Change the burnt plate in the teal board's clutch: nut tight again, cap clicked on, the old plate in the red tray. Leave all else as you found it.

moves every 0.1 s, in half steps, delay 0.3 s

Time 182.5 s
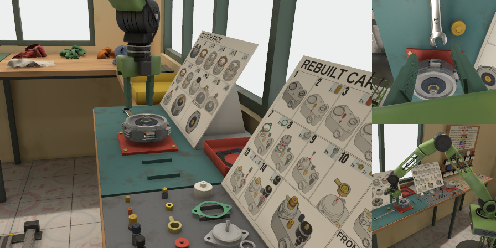C519 R465567482500600500584500554054e431426404

R490506535502506500500
R495500516
R498500504500502500500
hold
hold
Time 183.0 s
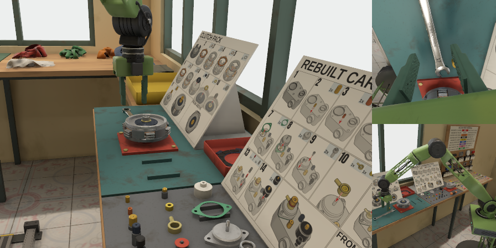C519 R459570500500600500591500541054e427436414

R500492500
R500484500
R500490500
R500506500500500500471
R502534500
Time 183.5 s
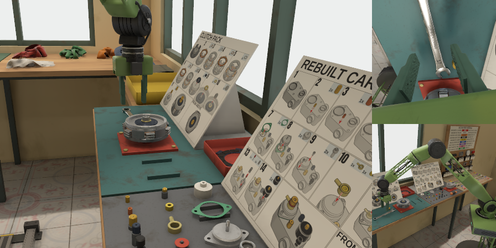C519 R459570500500600500592500540054e427436415

R500552500
R500566502
R500566502
R500548500
R500528498
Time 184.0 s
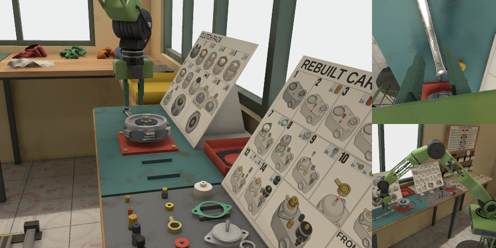C519 R459574500500600500592500540025e428438416

R500512500
hold
R500502500
R500500500500500500475
hold
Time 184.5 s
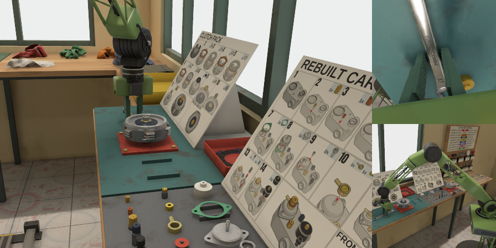C519 R459585500500600500592500540025e429444421

hold
hold
hold
hold
hold
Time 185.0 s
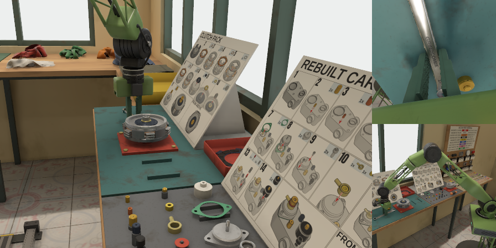C519 R459586501500600500592500540017e429444421

hold
R500488500
R500472500
R500448500
R500430498500498500500
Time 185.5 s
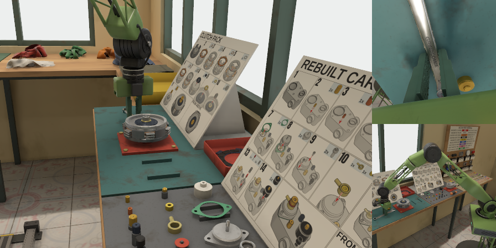C519 R459586501500600500592500540016e429444421

R499424490500492500500
R501432482500484500500
R500452468500472500500
R500470452500460500500
R499484434500444500500
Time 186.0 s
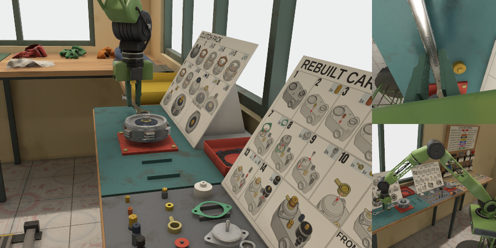C519 R459572500500600500590500543016e427436415

R500494420498432500500
R499498412498424500500
R501500410498422500500
R501498410500422500500
R499500410500422500500
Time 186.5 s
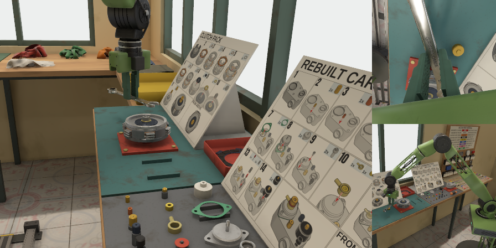C519 R459564485500600500564500577016e427425404

R499498412498424500500
R502500414498426500500
R500500414498426500500
R500498414500426500500
R500498414500426500500
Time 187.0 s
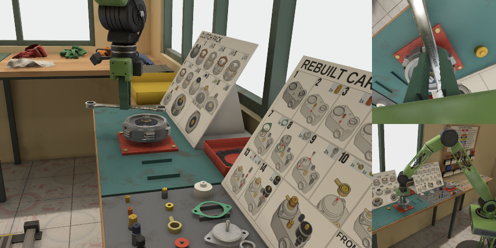C519 R459564461500600501497499600016e427415391

R500500414498426500500
R500500424498434500500
R501500440498448500500
R500506460498466500500
R501516478500480500500
